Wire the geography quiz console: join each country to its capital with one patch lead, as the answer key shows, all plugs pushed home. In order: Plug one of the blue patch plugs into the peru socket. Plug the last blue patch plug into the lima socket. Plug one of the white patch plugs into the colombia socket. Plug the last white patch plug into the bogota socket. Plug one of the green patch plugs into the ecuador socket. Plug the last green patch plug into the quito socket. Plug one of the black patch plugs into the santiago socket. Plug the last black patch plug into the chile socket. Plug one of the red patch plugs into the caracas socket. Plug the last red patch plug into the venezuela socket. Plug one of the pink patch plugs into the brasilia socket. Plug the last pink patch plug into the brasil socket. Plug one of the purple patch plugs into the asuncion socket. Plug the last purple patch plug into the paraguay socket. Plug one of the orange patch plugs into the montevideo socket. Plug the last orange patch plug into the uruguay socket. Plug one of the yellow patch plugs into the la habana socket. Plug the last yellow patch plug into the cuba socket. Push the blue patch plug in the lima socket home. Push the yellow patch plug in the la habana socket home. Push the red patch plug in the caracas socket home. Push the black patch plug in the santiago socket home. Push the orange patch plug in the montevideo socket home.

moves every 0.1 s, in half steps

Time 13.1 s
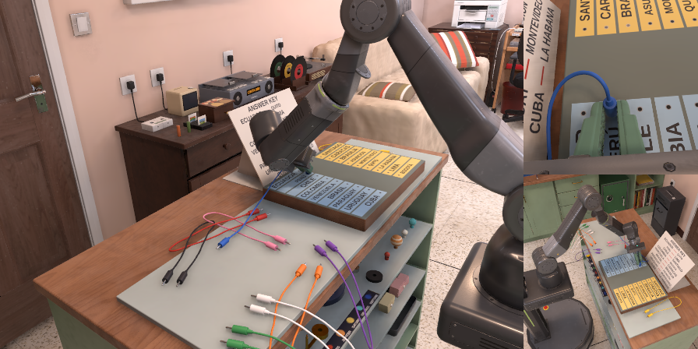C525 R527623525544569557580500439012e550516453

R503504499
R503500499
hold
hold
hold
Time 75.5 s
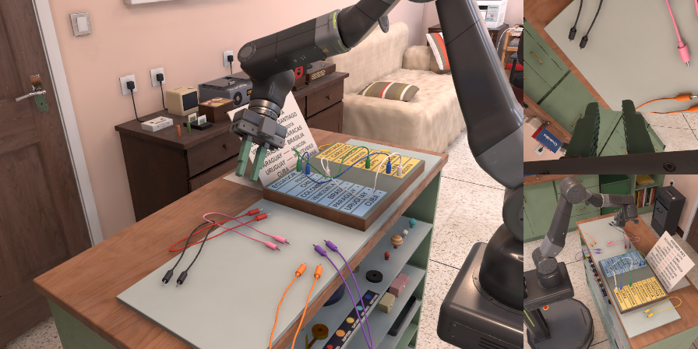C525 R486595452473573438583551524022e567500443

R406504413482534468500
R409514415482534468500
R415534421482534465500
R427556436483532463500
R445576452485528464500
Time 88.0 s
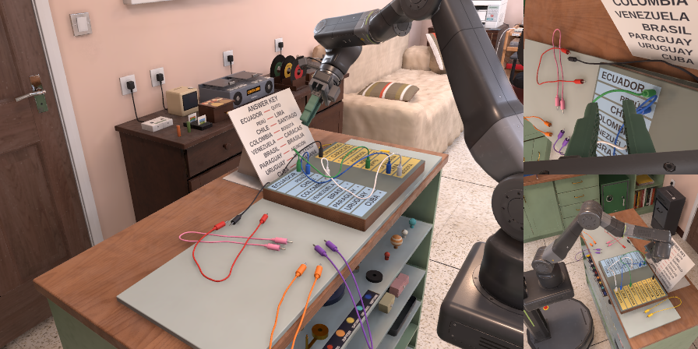C525 R523593531449573454527564572022e583511479

R436502410455552462500
R433502411458552462500
R432504413459550460500
R431504410459550460500
R432504413460552458500
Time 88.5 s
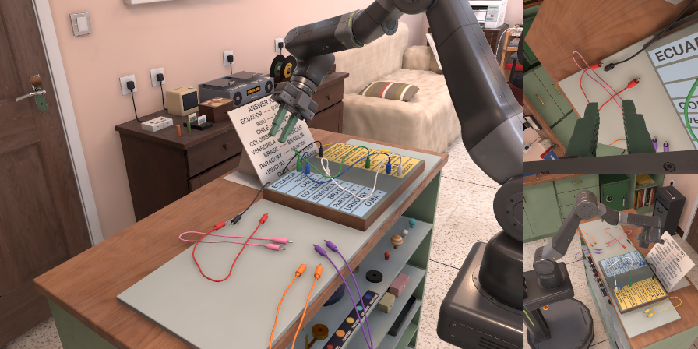C525 R504594507453572449576563519022e575507467

R432502413462552460500
R432512413463550458500
R434526414461548457500
R439550424464544456500
R452576442469536459500
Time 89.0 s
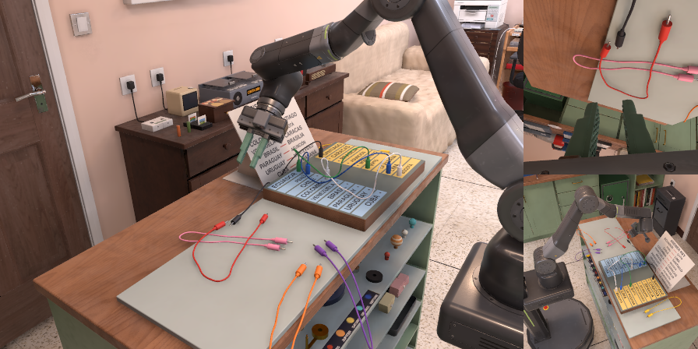C525 R485604485459572444590523464022e564508459

R465584457475526468500
R479578470482516477500
R487558480489510484500
R492536486493508489500
R497518493497504493500
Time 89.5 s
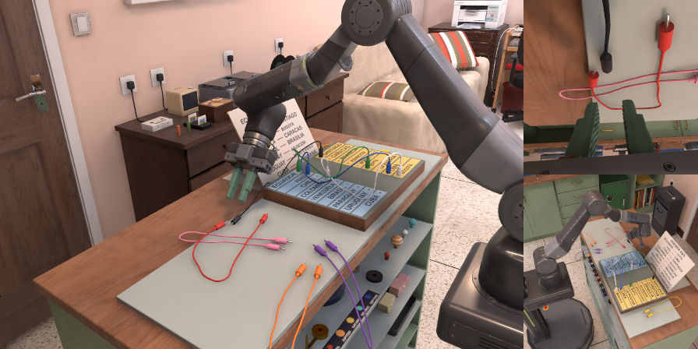C525 R480620478465571439587500450022e553519462

R501506498
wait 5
R502498501
hold
hold
hold
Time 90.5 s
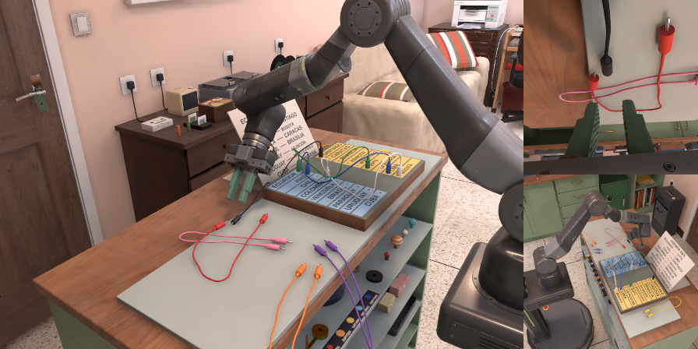C525 R480621479465571439587500451022e552519463

R501512498501502498500
R501524498504502498500
R500538500507502497500
R500546500509504496500
R501542498508504495500
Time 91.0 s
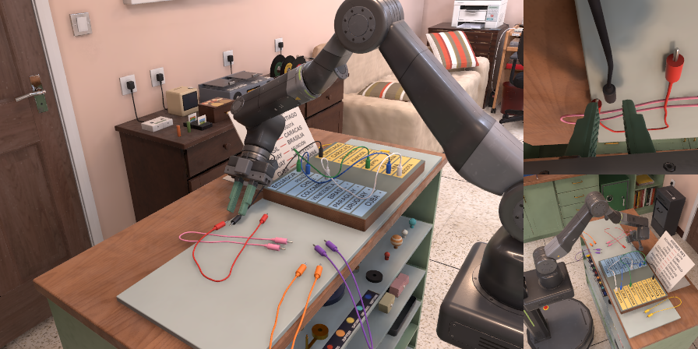C525 R480630479466575443586500448022e550522463

R501528498507502497478
R501514498
hold
hold
hold
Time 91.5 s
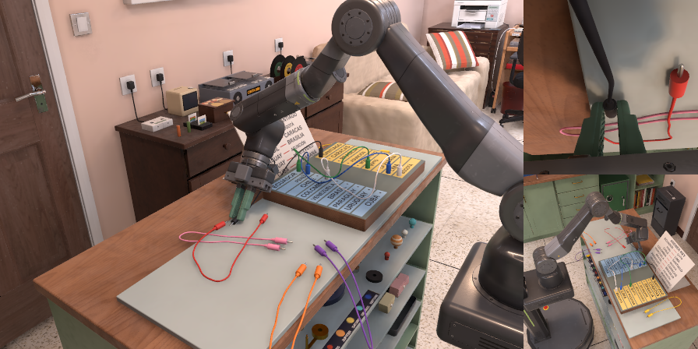C525 R480633478466577445585500448012e548523463

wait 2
R502492501
R502482501
R505464503504500498500
R508446505510498495500
R515424514524498492500
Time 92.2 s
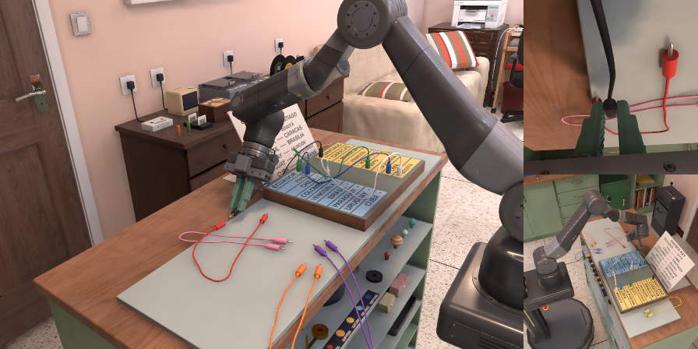C525 R481626479468579448586500448012e551518460

R522408525536500487500
R533398535549502481500
R545402542557506477500
R561422550561510470500
R575450557564514465500
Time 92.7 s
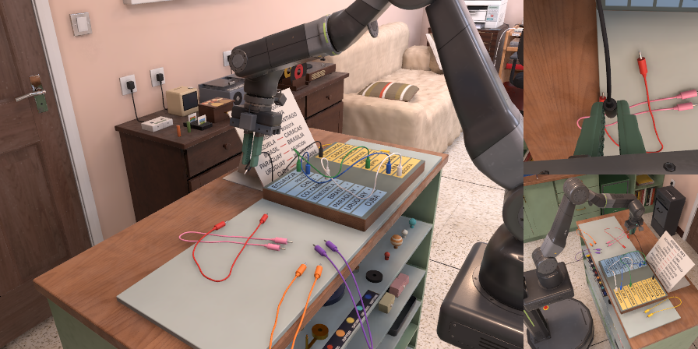C525 R489602488482597485585508447012e565501443

R582472561564514462500
R590486563564514462500
R599494569562512461500
R602500571558508461500
R603514574544506459500
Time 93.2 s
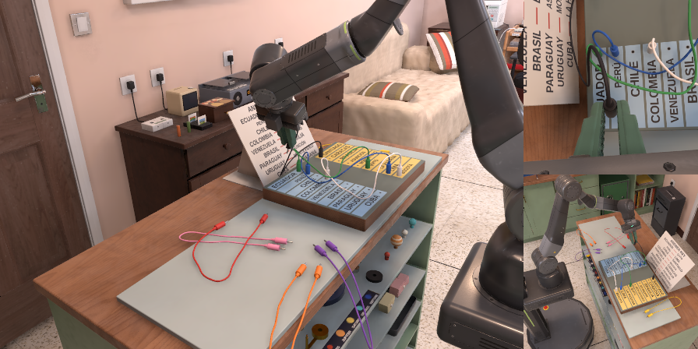C525 R517597508522586545581510442012e568498437

R598532570530508460500
R572558554517506468500
R544576532510504480500
R523572512
R509556501
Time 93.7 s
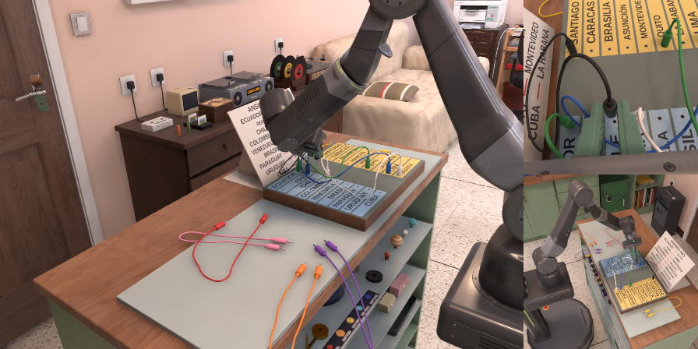C525 R533612520543570556580500439012e558507447

R504538498
R503522499
R503510499
hold
hold
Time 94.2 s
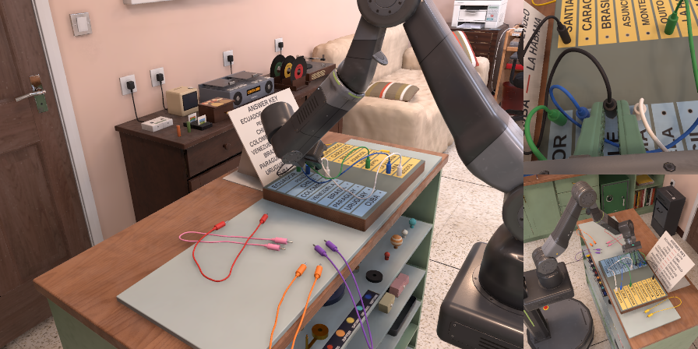C525 R533618520543571556580500439012e556509449

R503502499
R503506499
R503508499
R501510498
R501512498
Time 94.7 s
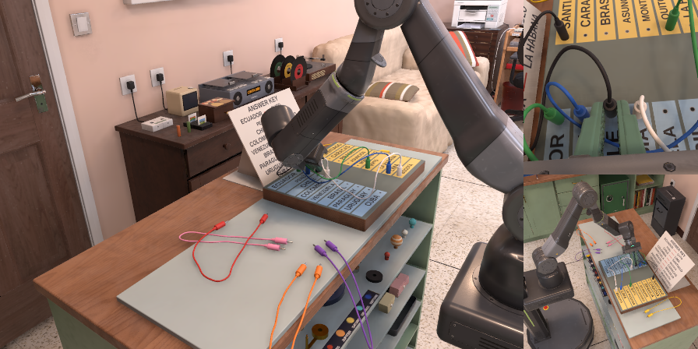C525 R533620520543571556580500439012e555510450

R503514499
R503516499
R504518500
R504516500
R504516500
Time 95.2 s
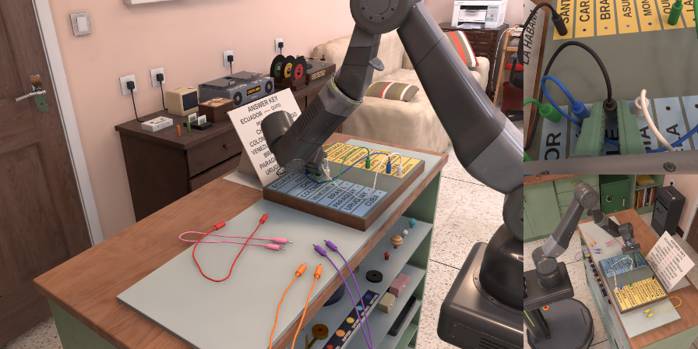C525 R533623520543570557580500440012e553512451

hold
hold
R503504499
R503500499
hold
hold
R503500499500500500510
R503500499500500500507
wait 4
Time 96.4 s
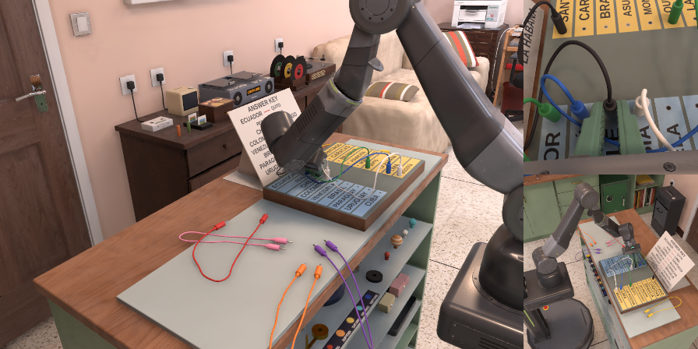C525 R533623520543570557580500440012e553512451

hold
hold
hold
hold
R499494494
R493488489
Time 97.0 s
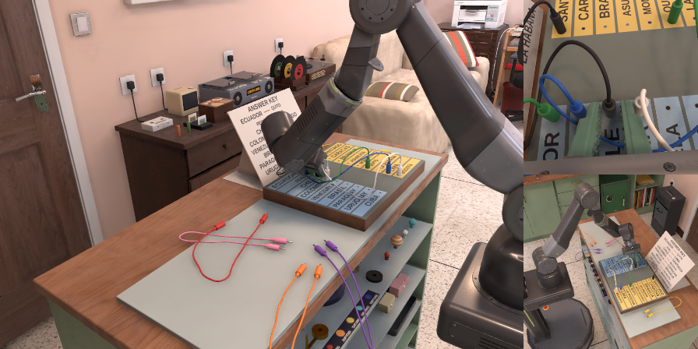C525 R533623520543570556580500439019e553512450

R487470480498496499500
R482446472498490496500
R484420473495480492503
R492394483491468487500
R490390486487456480500
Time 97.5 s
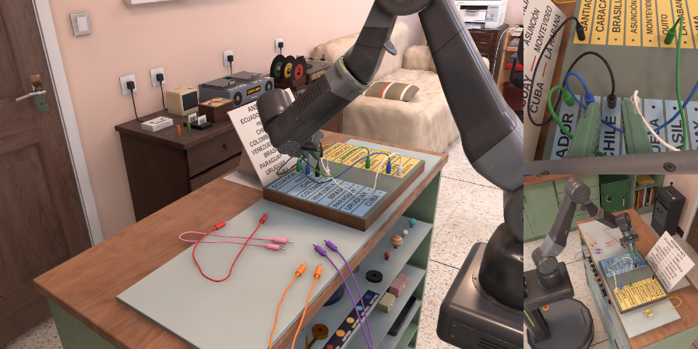C525 R529605514538571560588493453022e562502441

R481410481481448469500
R469444474479446461500
R460476466478448456500
R455496462476448452500
R452504463474450451500
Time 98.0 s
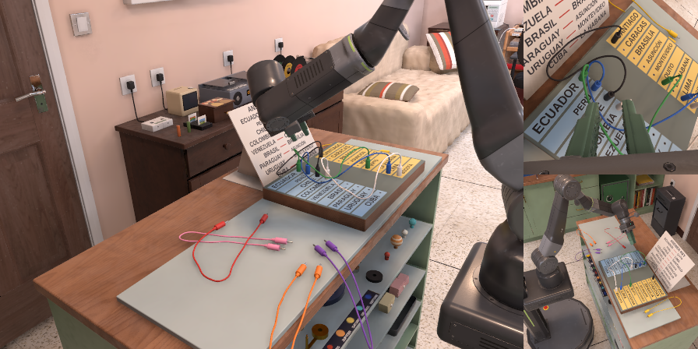C525 R519592507533571563589454505022e566499434

R452504463476450452500
R453504461475450454500
R453504461473450453500
R452502463473450453500
R450504464472450454500
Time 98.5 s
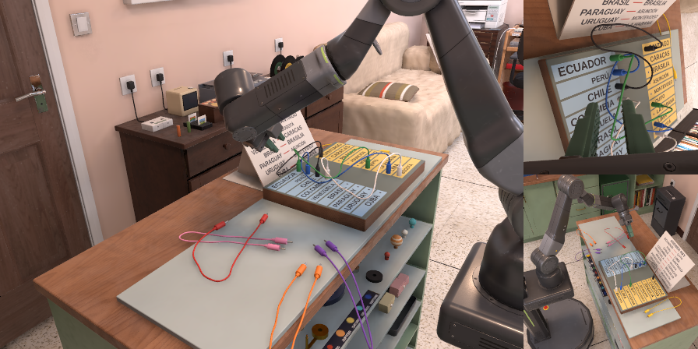C525 R505593496536571561545430555022e556504430

R450504464472450454500
R450504464472448454500
R448504463471448456500
R448504463468450457500
R448504463468450457500
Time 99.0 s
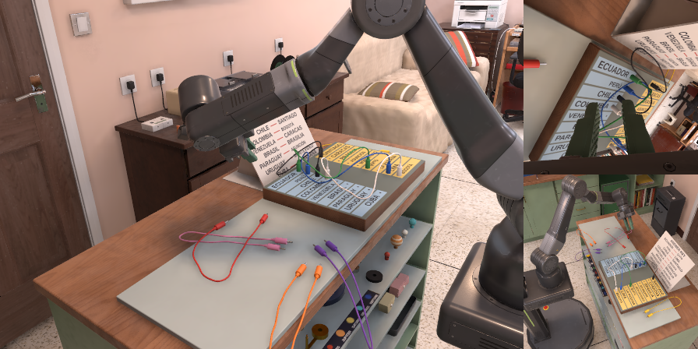C525 R492595487537572559488441580022e546511426

R448514463470448458500
R446532462468448457500
R448554465472456459500
R455578470477466462500
R465584476481474469500
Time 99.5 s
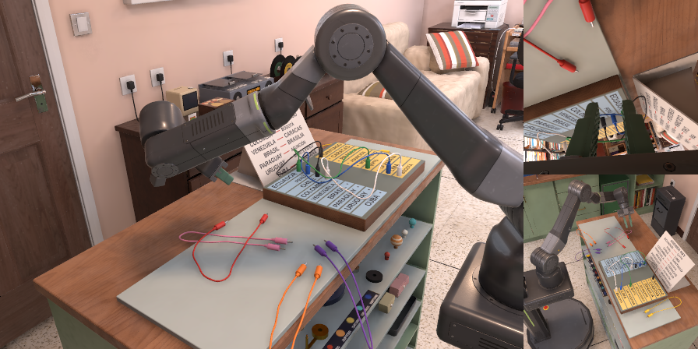C525 R475607476542572555432485572022e531526423

R476574482488480478500
R486552489492488486500
R493532493495492492500
R497516498498496496500
R501506498
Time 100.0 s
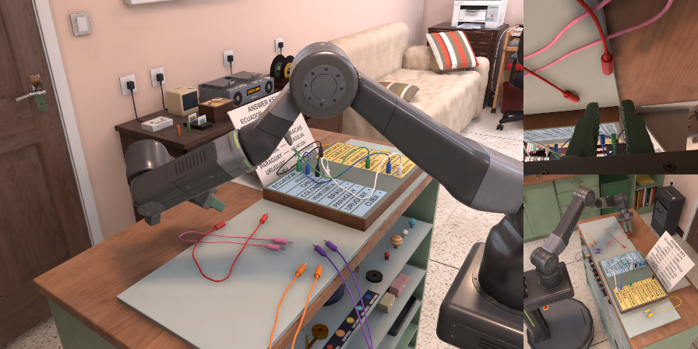C525 R470621473546570555423500564022e523538422

hold
hold
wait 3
R503498502
hold
hold
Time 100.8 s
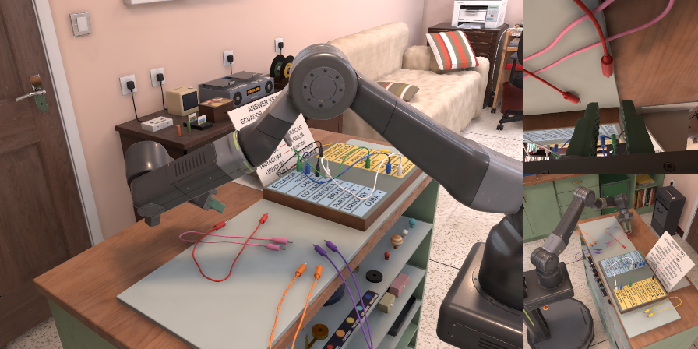C525 R470621473546570555423500564022e523538422

hold
R502510501
R504524500500502500500
R504538500500506500500
R504546500500506500500
R504542500499504502500
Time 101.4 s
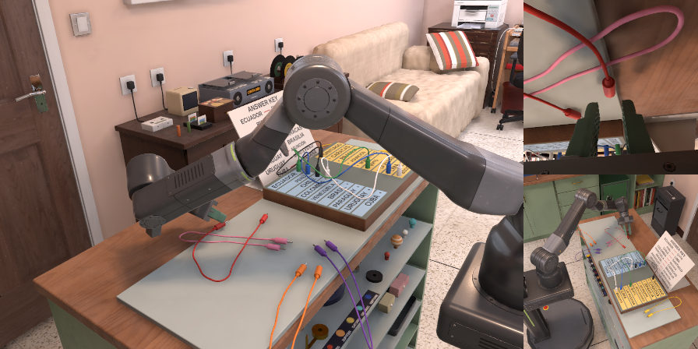C525 R471629473547570553425500567022e520543422

R504530500499504502478
R503514499
hold
hold
hold
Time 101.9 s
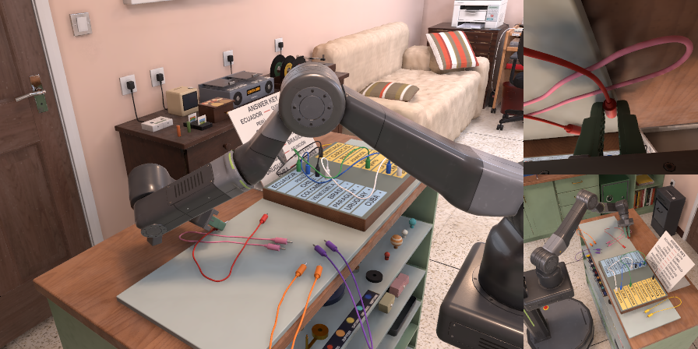C525 R471633473548571552427500568012e519545423

hold
R502496501
R502490501
R503480502498500499500
R505462503493500500500
R508442505483500504500
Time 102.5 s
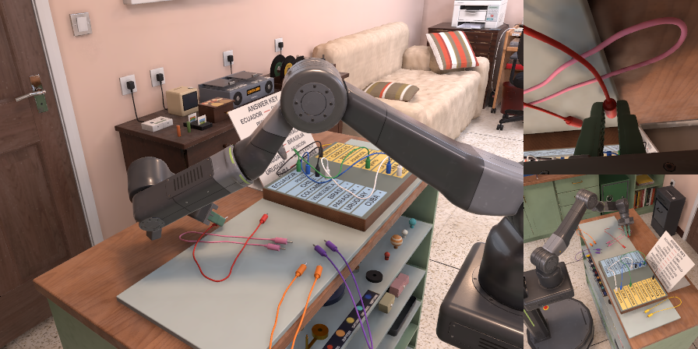C525 R471629473548572550426502568012e521543423

R516416512463500510500
R526400526444498514500
R549408550437498517500
R570430570440500517500
R583454582446504515500
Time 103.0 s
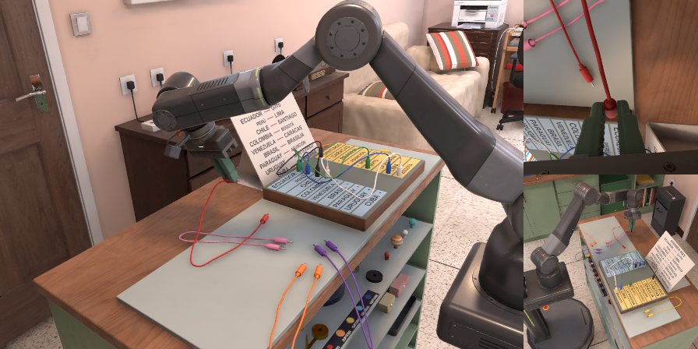C525 R481607484536593510424523561012e538522438

R589470588454506514500
R592480590461508518500
R592482590463508522500
R592480590467508527500
R591480592469510530500
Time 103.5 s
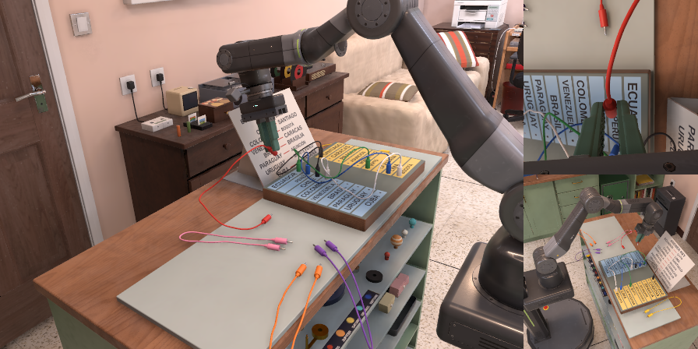C525 R504601506520595474423531555012e556515461

R592482590474510534500
R590482589477508537500
R589486588480508539500
R589494591483510542500
R588508590482510540500
